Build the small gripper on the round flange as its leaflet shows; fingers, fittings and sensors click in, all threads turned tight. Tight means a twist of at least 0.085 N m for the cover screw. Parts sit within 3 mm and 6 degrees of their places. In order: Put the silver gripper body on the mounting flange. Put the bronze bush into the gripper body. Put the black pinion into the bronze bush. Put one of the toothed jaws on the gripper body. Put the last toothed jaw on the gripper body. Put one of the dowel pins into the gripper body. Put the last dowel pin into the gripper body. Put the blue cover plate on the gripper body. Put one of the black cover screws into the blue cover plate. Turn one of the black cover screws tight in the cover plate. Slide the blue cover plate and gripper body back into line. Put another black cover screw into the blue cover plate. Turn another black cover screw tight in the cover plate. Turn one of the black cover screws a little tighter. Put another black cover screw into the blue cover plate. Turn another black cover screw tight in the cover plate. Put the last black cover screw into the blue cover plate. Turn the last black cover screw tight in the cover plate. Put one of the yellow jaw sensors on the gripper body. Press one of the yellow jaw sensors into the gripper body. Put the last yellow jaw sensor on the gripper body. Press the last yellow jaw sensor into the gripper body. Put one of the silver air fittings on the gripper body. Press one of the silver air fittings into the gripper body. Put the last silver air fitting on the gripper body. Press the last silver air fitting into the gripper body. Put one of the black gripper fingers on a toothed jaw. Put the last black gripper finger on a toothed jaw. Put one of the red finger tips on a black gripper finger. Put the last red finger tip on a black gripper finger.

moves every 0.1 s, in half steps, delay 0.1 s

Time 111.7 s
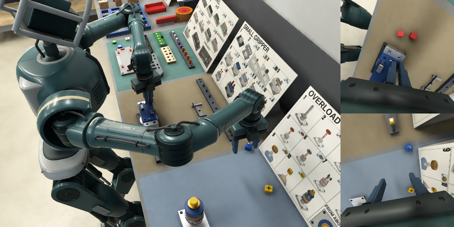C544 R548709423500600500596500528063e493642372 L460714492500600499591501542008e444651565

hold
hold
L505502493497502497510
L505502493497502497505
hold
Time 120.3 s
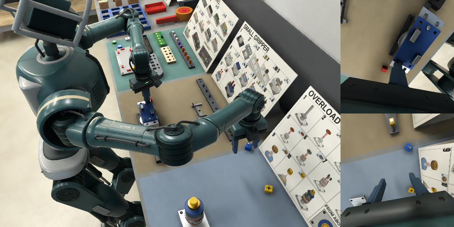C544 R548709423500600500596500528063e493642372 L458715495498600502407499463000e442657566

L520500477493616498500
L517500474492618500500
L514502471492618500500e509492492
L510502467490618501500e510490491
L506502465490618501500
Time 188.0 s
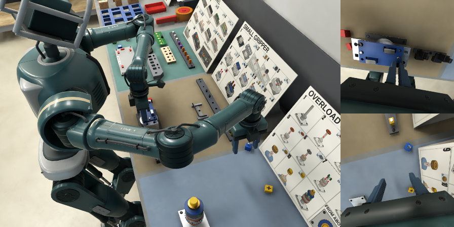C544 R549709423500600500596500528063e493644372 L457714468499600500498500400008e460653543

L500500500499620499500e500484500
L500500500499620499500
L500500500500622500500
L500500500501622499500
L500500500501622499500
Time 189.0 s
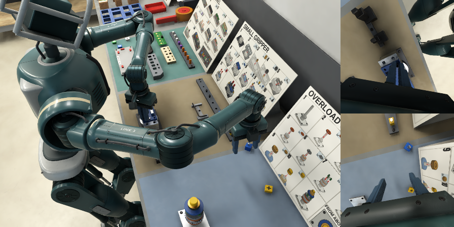C544 R549709423500600500596500528063e493644372 L457714468500600499421501561008e460650543

L501500499500622500500
L501500499501620499500
L501500499499622499500
L501500499499622499500
L501500499499622499500
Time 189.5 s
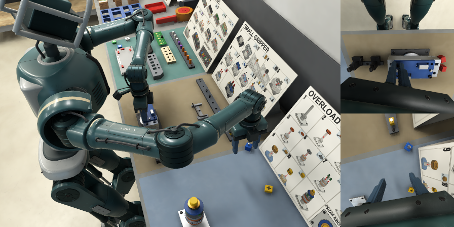C544 R549709423500600500596500528063e493644372 L457714468499600498519502598008e460648543

L501500499501620499500
L501500499501620499500
L501500499499622499500
L501500499499614499500
L500500500500572500500
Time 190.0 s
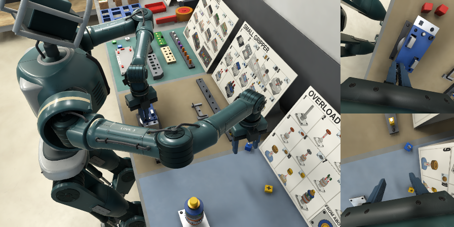C544 R549709423500600500596500528063e493644372 L457714467499600498596502529008e460647543

hold
L500500500501504499500
hold
L500500500500502500510
L500500500500500500505
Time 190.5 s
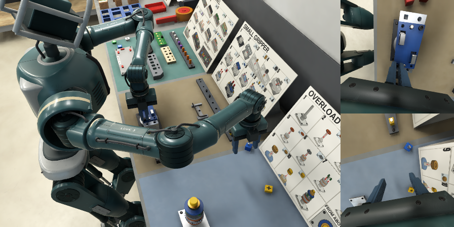C544 R549709423500600500596500528063e493644372 L457714468499600499599501517008e460647542

hold
L500500500500500500500
L500500500500492500500
L500500500500450500500e500494500
L500500500500406500500
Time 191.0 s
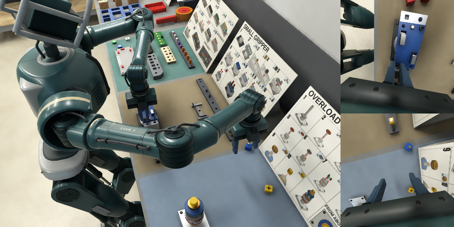C544 R549709423500600500596500528063e493644372 L457714467499600499597501523013e460647542

L500500500500384500500
L500500500500380500500
L500500500500378500500
L500500500500378500500
L500500500499380501500
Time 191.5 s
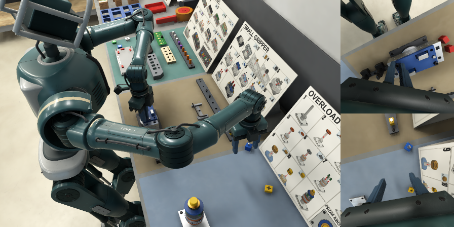C544 R549709423500600500596500528063e493644372 L457714468500600499517501599013e460648542

L500500500499378501500e498500504
L501500501500378500500
L500500500500380500500
L500498500500378500500
L499500501499378501500
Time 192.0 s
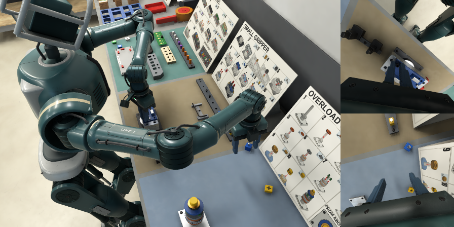C544 R549709423500600500596500528063e493644372 L458714468500600499419500559013e460649543

L500500500499378501500
L500500500500378500500
L500500500500378500500
L499500499500380500500
L500500500500378500500
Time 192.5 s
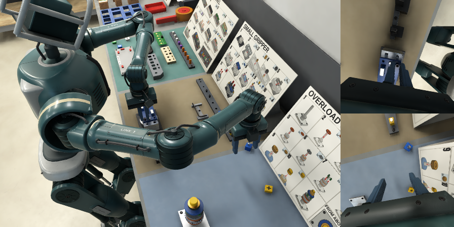C544 R549709423500600500596500528063e493644372 L457714468500600499411499454013e460651543

L500500500500378500500
L500500500499378501500
L500502500499378501500
L500502500500378500500
L500500500500378500500e500502500
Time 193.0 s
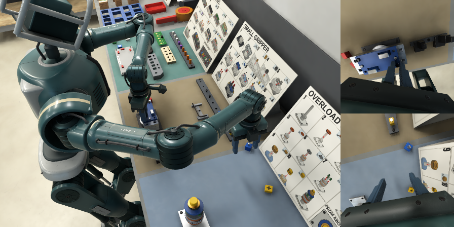C544 R549709423500600500596500528063e493644372 L457714468500600499502499400013e459653543

L499500499500378500500
L500500500500378500500
L500500500499378501500
L500500500499388501487
L500500500500428500500
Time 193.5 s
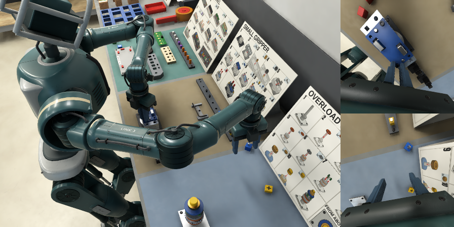C544 R549709423500600500596500528063e493644372 L457714467500600498589500455013e459655543

L500500500501472501500
hold
L500500500500500500500
hold
hold
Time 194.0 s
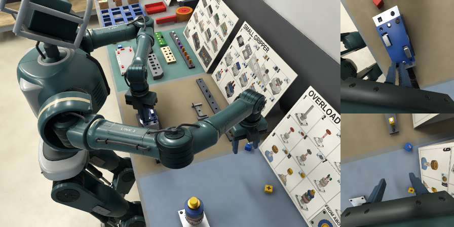C544 R549709423500600500596500528063e493644372 L457714467499600499594500467009e459656543

hold
L500500500500508500500
L500500500500550500500e501486499
L500500500500594500500
L500500500500616500500
L499500501499622499500
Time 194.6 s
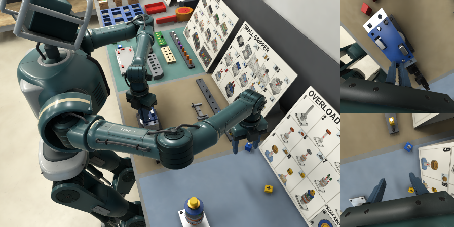C544 R549709423500600500596500528063e493644372 L457714467499600499570500429009e460653543

L499500501499622499500
L500500500501622499500
L500500500501622499500e502488496
L500500500500622500500
L500500500500622500500
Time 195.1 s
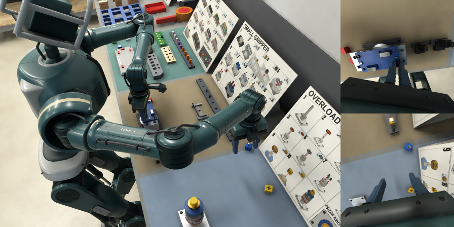C544 R549709423500600500596500528063e493644372 L457714468499600499467499406009e460651543

L500500500500622500500
L500500500500622500500
L500500500500622500500
L500500500500622500500
L500500500500622500500e500488503
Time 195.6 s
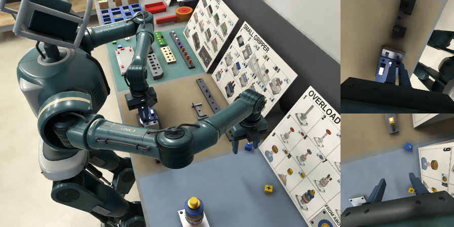C544 R549709423500600500596500528063e493644372 L457714468499600499401499488009e460650543

L500500500500620500500
L500500500499622499500
L500500500499622499500
L500500500501622499500
L501500499501622499500
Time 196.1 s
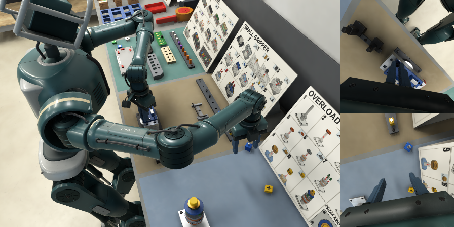C544 R549709423500600500596500528063e493644372 L457714468499600499445501584009e460649543

L501500499500622500500e500488497
L501500499500622500500
L501500499499622499500
L501500499499622499500
L500500500501622499500
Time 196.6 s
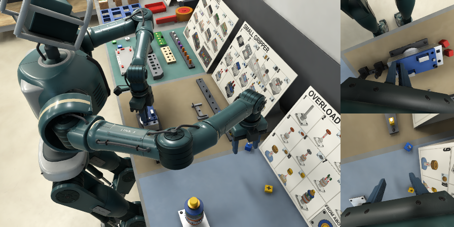C544 R549709423500600500596500528063e493645372 L458714467499600499551502586009e460647542

L500500500501622499500
L500500500500614500500e500490500
L500500500500572500500
hold
L500500500500504500500
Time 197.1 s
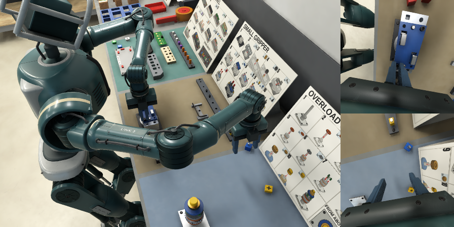C544 R549709423500600500596500528063e493644372 L457714467499600499599501516009e460646542

hold
hold
L500500500500500500510
R500500500 L500500500500500500504
L500500500500492500500
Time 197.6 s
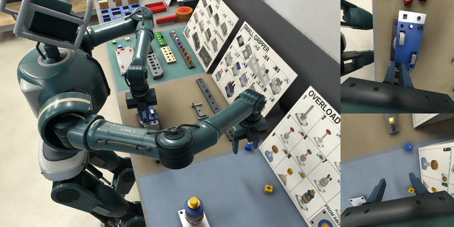C544 R549709423500600500596500528063e493644372 L457714467499600499599501516019e460646542

L500498500500450500500
L500498500500406500500
L500500500500382500500
L500500500500378500500
L500500500499378501500
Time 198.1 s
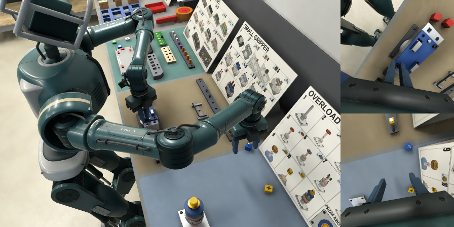C544 R549709423500600500596500528063e493644372 L458714467500600499558501581013e460647542

L500500500499380501500
L501500501500378500500
L501500501500378500500
L500500500500378500500
L499500501499378501500
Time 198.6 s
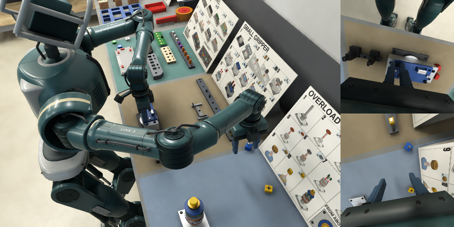C544 R549709423500600500596500528063e493644372 L458714468500600499453501588013e460648543

L500500500499378501500e500502500
L500500500500378500500
L500502500500378500500
L497502500500378500500
L500498500500378500500e501502501
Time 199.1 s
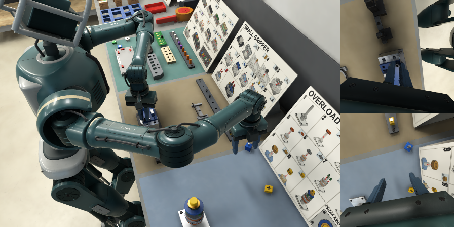C544 R549710423500600500596500528063e493643372 L457714468499600499400499497013e460650543

L500500500500378500500
L500500500500378500500
L500500500499378501500
L500500500499378501500e500502500
L500500500500378500500
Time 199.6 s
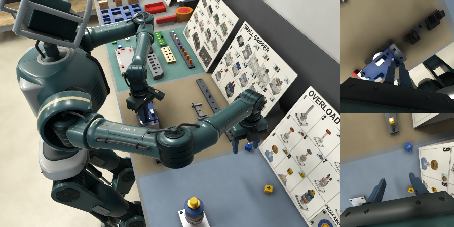C544 R549709423500600500596500528063e493644372 L457714468499600499459498409013e460651543

L499500499500378500500
L499498499500378500500
L500500500500380500500
L500500500500380500500
L500502500499378501500
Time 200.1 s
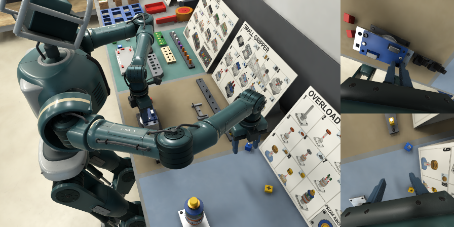C544 R549709423500600500596500528063e493644372 L457714467500600499563499422013e460653543

L500500500499384501487
L500500500500426500500
L500500500
L500500500500496500500
L500500500500508500500
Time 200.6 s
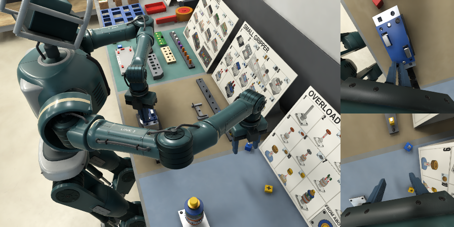C544 R549709423500600500596500528063e493644372 L457714467500600499594500467008e459655543

L500500500500550500500
L500500500500594500500
L500500500500616500500e500488500
L500500500500622500500
L500500500501622499500
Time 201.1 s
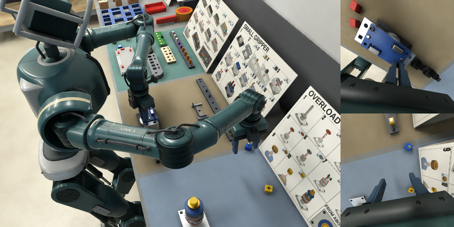C544 R549709423500600500596500528063e493644372 L457714467499600499543499410008e459653543

L500500500501622499500
L500500500500622500500
L500500500500622500500
L500500500500622500500
L500500500500622500500
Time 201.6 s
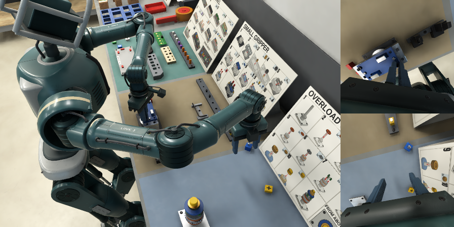C544 R549709423500600500596500528063e493644372 L457714468499600499438499422008e460651543

L500500500499622499500
L501500501499622499500e499484499
L501500501500622500500
L500500500501622499500
L500500500501622499500
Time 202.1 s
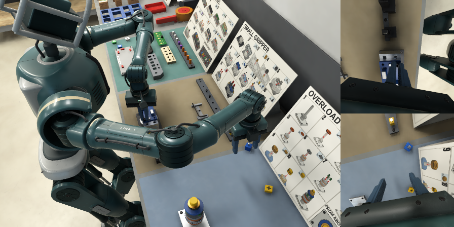C544 R549709423500600500596500528063e493643372 L457714468499600499402500521008e460649543

L500500500501620499500
L500500500500620500500
L500500500500622500500
L500500500500622500500
L501500499500622500500
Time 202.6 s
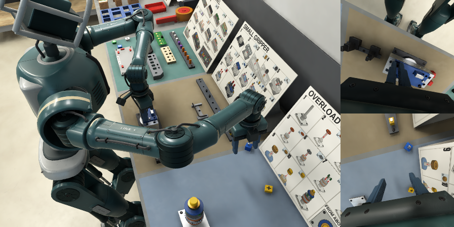C544 R549709423500600500596500528063e493643372 L457714468499600499475501597008e460648543

L501500499501622499500
L501500499501622499500
L500500500500624500500
L500500500500622500500
L500500500499622499500
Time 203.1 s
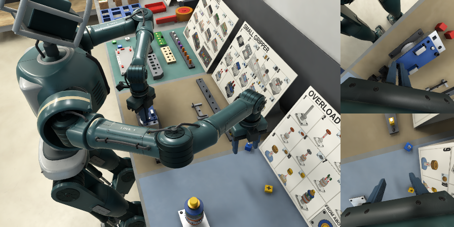C544 R549709423500600500596500528063e493643372 L457714467499600499576501565008e460647542

L500500500499614499500
L500500500501574499500
hold
L500500500500504500500
hold
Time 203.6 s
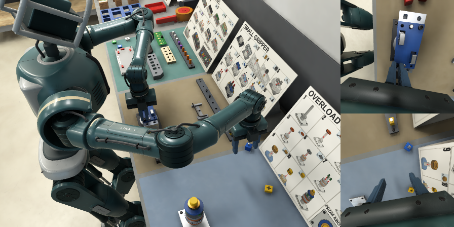C544 R549709423500600500596500528063e493643372 L457714467499600499599501516008e460647542

hold
L500500500500500500510
L500500500500500500505
hold
hold
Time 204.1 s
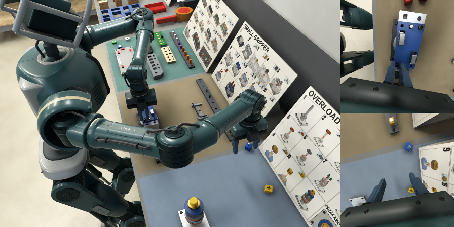C544 R549709423500600500596500528063e493643372 L457714467499600499599501516013e460647542

L500500500500492500500
L500498500500450500500
L501498499500406500500e500496503
L500498500500382500500
L500500500500378500500
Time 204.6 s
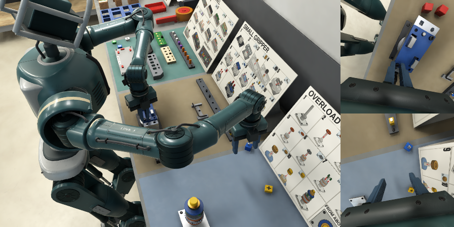C544 R549709423500600500596500528063e493644372 L458714467500600499575501566013e460646542

L500500500499378501500
L500502500499378501500
L501500501500378500500
L501500501500378500500
L500500500499378501500
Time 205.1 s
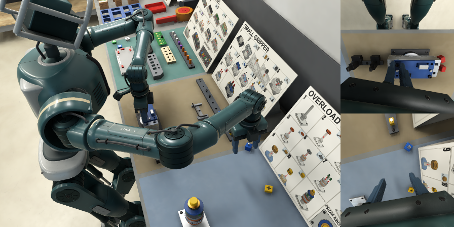C544 R549709423500600500596500528063e493644372 L458714468500600499474501596013e460648542

L500500500499378501500e500502500
L500500500500378500500
L499500501500378500500
L499502501500378500500e500506503
L500500500500380500500
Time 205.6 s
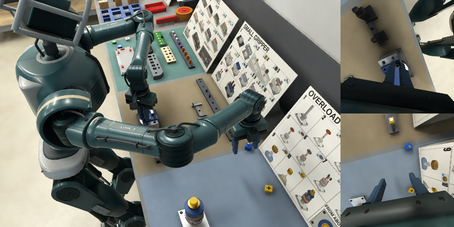C544 R549709423500600500596500528063e493643372 L457714468499600499402500519013e460649543

L499500499500378500500
L499500499499378501500e501504501
L500500500499378501500
L500498500500378500500
L500498500500378500500
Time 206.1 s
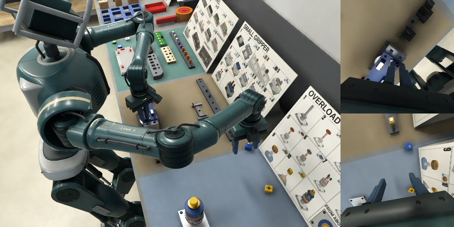C544 R549709423500600500596500528063e493644372 L457714468499600499439499420013e460651543

L500500500500378500500
L500502500500378500500
L500500500500378500500e500504500
L500500500500378500500
L500500500499378501500
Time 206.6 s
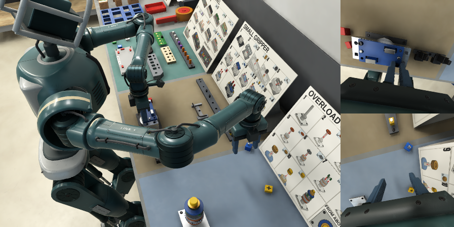C544 R549709423500600500596500528063e493643372 L457714468500600499544499410013e460653543

L500502500499378501500e500504500
L500500500500388500487
L499498499501428501500
hold
L499498499500496500500
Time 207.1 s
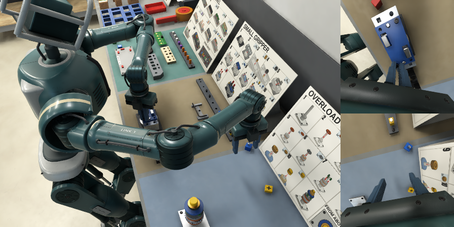C544 R549709423500600500596500528063e493645372 L457714468499600499594500466009e460654543

L500498500500508500500
L500498500500550500500
L500498500500594500500
L500498500500616500500
L500498500499620499500
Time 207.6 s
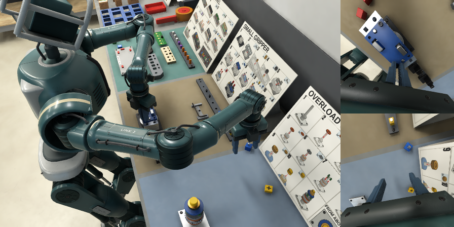C544 R549709423500600500596500528063e493645372 L457714468499600499570500428009e460653543

L500498500499622499500
L500498500500622500500e500486503
L500498500500622500500
L500498500500622497500
L500498500500622497500
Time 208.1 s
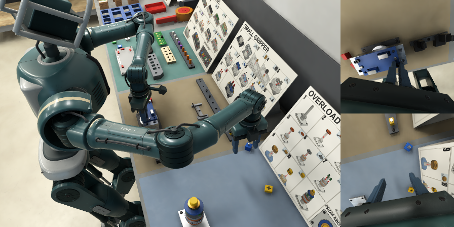C544 R549709423500600500596500528063e493644372 L457714467500600499456499410009e460651543

L500498500500622500500
L500498500500622500500
L500498500500622500500
L501498501500622500500
L501498501501622499500
